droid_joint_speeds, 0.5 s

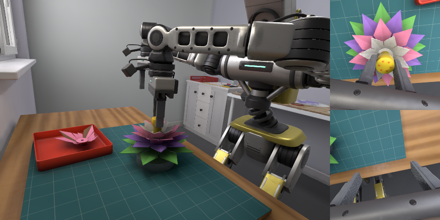R joints 118 67 -104 117 -75 96 -123, 371 -282 943, 0 0 -100, -12 -99 0, 97. L joints 99 -1 -94 66 -81 90 -139, 480 -56 895, 0 0 -100, -43 -90 0, 32. Torso joints 302. Base. Camera 768 326 1057, -61 -75 -26, -79 61 7

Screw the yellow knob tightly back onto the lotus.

[0.00, 0.00, 0.00, 0.00, 0.00, 0.00, 0.00, 0.12, -0.02, 0.00, 0.03, 0.00, -0.03, 0.02, -0.62, 0.57, 0.000, 0.000, 0.000, 0.000]
